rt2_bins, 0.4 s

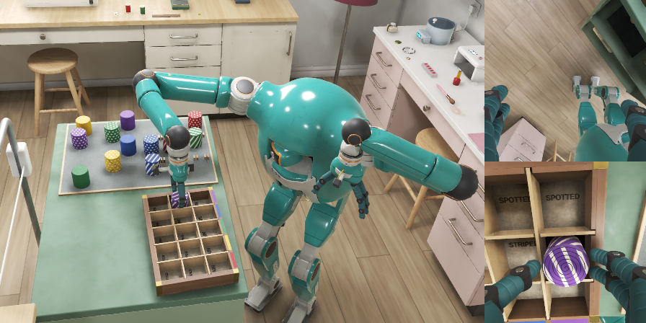R 436 -234 73, -1 0 -100, -67 -74 1, 56, tips 0 -37 145, 12 36 147, -12 36 147. L 330 251 247, -1 -1 -100, 0 -100 1, 126, tips 0 75 145, 12 -74 147, -12 -74 147. Base. Camera 1407 573 1242, -67 -40 -63, -55 83 6

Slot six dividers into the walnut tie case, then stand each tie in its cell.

0 125 92 159 128 128 128 140 128 128 128 128 128 128 128 128 128 128 128 128 128 128 128 0 128 128 128 128 128 128 128 128 128 128 128 128
